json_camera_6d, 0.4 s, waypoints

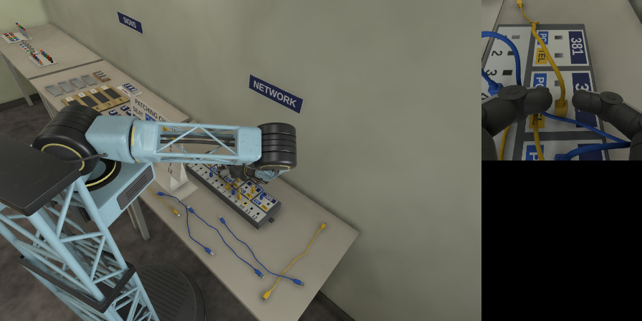R -82 28 1373, -64 -9 76, 72 -42 55, 19, tips 0 -22 158, 30 122 160, 0 21 160, -30 123 158. Base. Camera 1050, 6 -72 -69
{"arm": {"position": [-0.082, 0.028, 1.373], "rotation": [-0.271, -0.903, -0.334, 0.721, -0.420, 0.551], "gripper": 0.019, "thumb": [0.000, -0.022, 0.158], "index": [0.030, 0.122, 0.160], "middle": [0.000, 0.021, 0.160], "ring": [-0.030, 0.123, 0.158]}, "base": [0.000, 0.000, 0.000]}

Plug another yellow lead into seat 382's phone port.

{"arm": {"position": [-0.084, 0.024, 1.371], "rotation": [-0.285, -0.903, -0.323, 0.717, -0.424, 0.553], "gripper": 0.019, "thumb": [0.000, -0.022, 0.158], "index": [0.030, 0.123, 0.158], "middle": [0.000, 0.020, 0.160], "ring": [-0.030, 0.124, 0.157]}, "base": [0.000, 0.000, 0.000]}
